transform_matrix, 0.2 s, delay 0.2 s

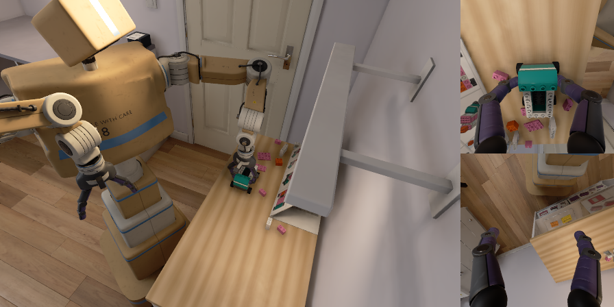R 283 -123 1042, 0 0 -100, 0 100 0, 126, tips 0 -74 146, 0 74 147. L 338 358 851, 0 1 -100, -90 -44 -1, 56, tips 0 38 145, 0 -35 146. Base. Camera 811 -146 1660, -53 48 -70, 63 77 5
right matrix: -1.000 0.000 -0.002 0.283 0.000 1.000 -0.001 -0.123 0.002 -0.001 -1.000 1.042; gripper: 0.126; thumb: 0.000 -0.074 0.146; index: 0.000 0.074 0.147
left matrix: 0.435 -0.900 0.004 0.338 -0.900 -0.435 0.012 0.358 -0.009 -0.009 -1.000 0.851; gripper: 0.056; thumb: 0.000 0.038 0.145; index: 0.000 -0.035 0.146
base: 0.000 0.000 0.000

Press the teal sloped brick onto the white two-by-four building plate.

right matrix: -1.000 0.000 -0.002 0.284 0.000 1.000 -0.002 -0.122 0.002 -0.002 -1.000 1.043
left matrix: 0.436 -0.900 0.000 0.337 -0.900 -0.436 0.013 0.360 -0.012 -0.005 -1.000 0.850; gripper: 0.042; thumb: 0.000 0.005 0.136; index: 0.000 0.010 0.128
